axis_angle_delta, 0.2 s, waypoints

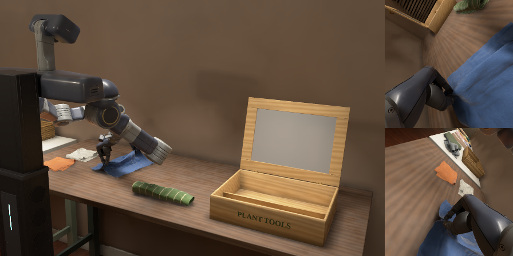R 430 83 878, 9 1 -100, 10 100 2, 0, tips 14 36 125, 17 50 125, 7 45 63, -10 43 56, -22 42 51. L 646 38 879, 21 -3 -98, 10 99 -1, 0, tips 13 -29 124, 18 -42 122, 7 -45 64, -10 -43 56, -22 -42 51. Base. Camera -1009 -1137 1538, 86 44 -25, 46 -89 2

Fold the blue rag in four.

right position: -0.1 -0.1 0.3; thumb: 0.3 1.9 -0.7; index: 0.3 -1.8 -0.8; middle: 0.0 0.0 0.0; ring: 0.0 0.0 0.0; little: 0.1 -0.1 0.1
left position: -0.2 -0.1 0.3; thumb: 0.2 -0.6 -0.2; index: 0.0 0.3 -0.1; middle: 0.0 0.1 -0.1; ring: 0.0 0.0 0.0; little: 0.1 0.1 0.0
base: 0.0 0.0 0.0
